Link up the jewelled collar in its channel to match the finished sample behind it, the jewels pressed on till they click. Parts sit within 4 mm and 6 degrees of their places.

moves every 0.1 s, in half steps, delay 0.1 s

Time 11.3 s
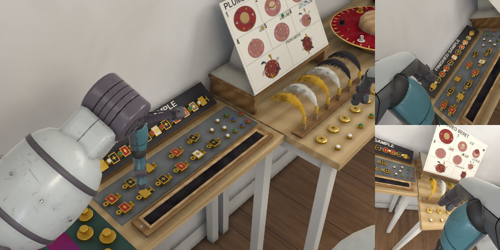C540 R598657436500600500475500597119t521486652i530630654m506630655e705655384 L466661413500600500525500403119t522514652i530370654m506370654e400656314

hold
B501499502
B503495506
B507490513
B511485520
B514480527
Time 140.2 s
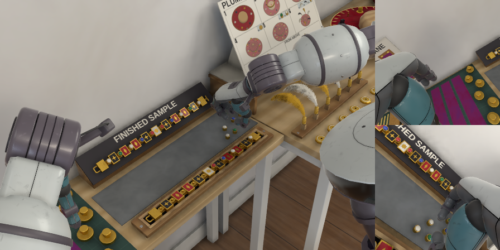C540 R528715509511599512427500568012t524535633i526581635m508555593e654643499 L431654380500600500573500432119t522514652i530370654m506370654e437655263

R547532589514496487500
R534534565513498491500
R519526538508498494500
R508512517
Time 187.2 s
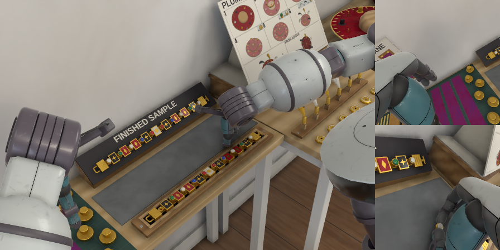C540 R523728502490599503528500596001t524541633i527571635m509554592e629655505 L431654380500600500573500432119t522514652i530370654m506370654e437655262

R500502500i501495498
R500494500t501507498i501494498m500500496
R500482500m500500496
R500468500i501494497m500500496
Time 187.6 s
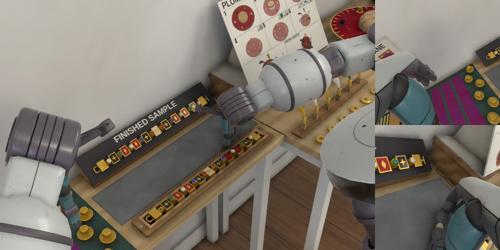C540 R523727502490599503528500596000t524542632i527570635m509553588e629655505 L431654380500600500573500432119t522514652i530370654m506370654e437655262

R499458498i501493497m500500496
R491456487500496500500m500500496
R481458472500488500500e490472499
R461460446500476500500t501504499i501495498m500500497 Le499502504
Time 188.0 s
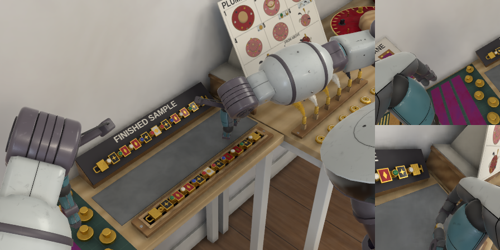C540 R522720501490599503527500596000t524542633i527570635m509554583e629653505 L431654380500600500573500432119t522514652i530370654m506370654e437654262

R444466423500466500500t501502500i501497499m500501498
R429482402500458500500m500502499e434486501
R423490395500454500500t501504499i501496498e426482499
R422500390500452500500t501505498m500501499e422488498
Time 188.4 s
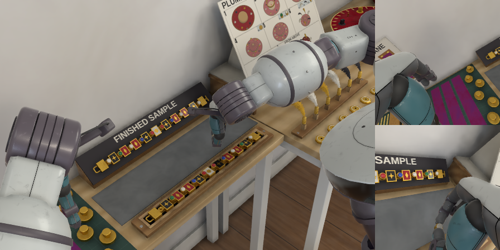C540 R510713484489599501502499600001t524541633i528570636m509555580e620648505 L431654380500600500573500432119t522514652i530370654m506370654e437655263

R422502390498452499500i501495497e419492495
R422502390498452501500t501506498i501494497e421498493
R420500390498452501500t501507497e420498491
R420500390499452502500i501493496e418498489
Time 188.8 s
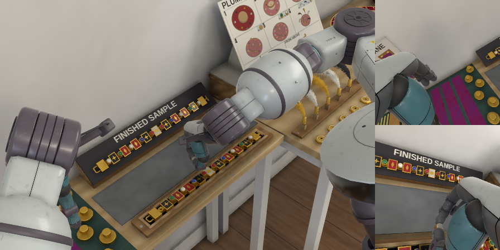C540 R497714464491600498472499596001t524542633i528570635m509555579e603646503 L431654380500600500573500432119t522514652i530370654m506370654e437655263

R422502390499452502500e417498484
R426516396498454501500e418510480
R433530408498460501500e428516483
R450534433498470501500
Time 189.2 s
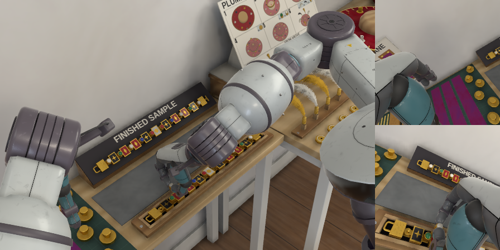C540 R482715441492600496443499582000t524542633i528570635m509555579e586645499 L431654380500600500573500432119t522514652i530370654m506370654e437655263

R468526458497480503500
R484514481
R495506495
R500502500499500502500t501504499i500495498m500501499
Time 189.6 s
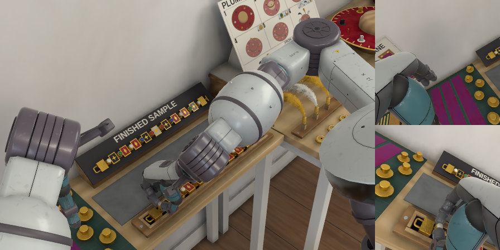C540 R474720431492599493431499572000t524542633i528570635m509555579e577649497 L431654380500600500573500432119t522514652i530370654m506370654e437655263

Rt501502499i500497498
Rm500500501
Rm500499502
hold
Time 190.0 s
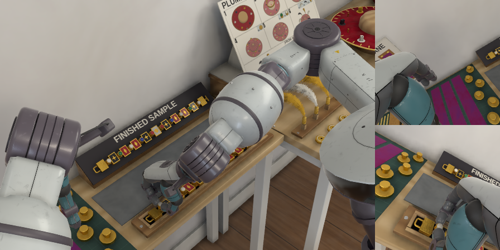C540 R474720431492599493430499572001t524541633i527570635m509556579e577649497 L431654380500600500573500432119t522514652i530370654m506370654e437655263

R499504504
R498508508501502498500i500498499m500500501
R497512505t500501500i500499500m500501500
R498512501t500499500i500501500m500500499
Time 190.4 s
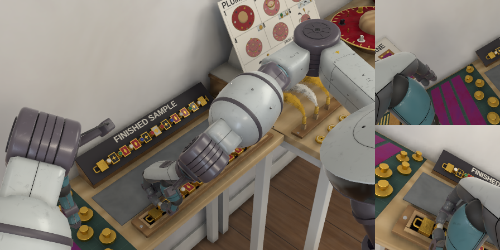C540 R474721432492599494431499572001t524541633i527570635m509555581e577649497 L431654380500600500573500432119t522514652i530370654m506370654e437655263

R498510499m500500499
Rt500499500
Rt500499500i500501500
Rt500497500i499503500
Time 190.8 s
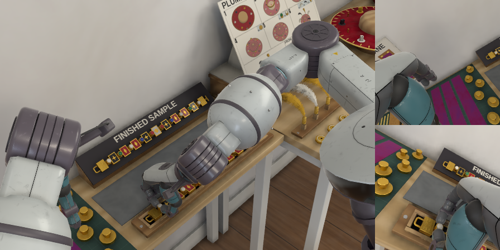C540 R474723432492600494431499572003t524540633i527572635m509555580e577651497 L431654380500600500573500432119t522514652i530370654m506370654e437655263

Rt501493500i499509500m500499504
Rt500494500m500500507
Rt500498500m500500507
Rm500500507
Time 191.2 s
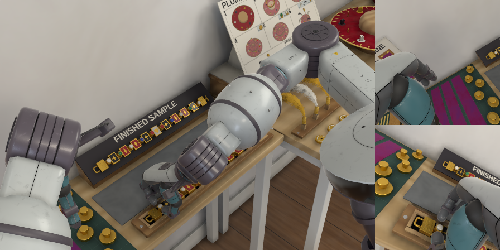C540 R474723432492600494431499572013t524534633i526580635m509555585e577650497 L431654380500600500573500432119t522514652i530370654m506370654e437655263

R500494500t500502500m500499506
R502484501
R498478506m499500503
R493480513
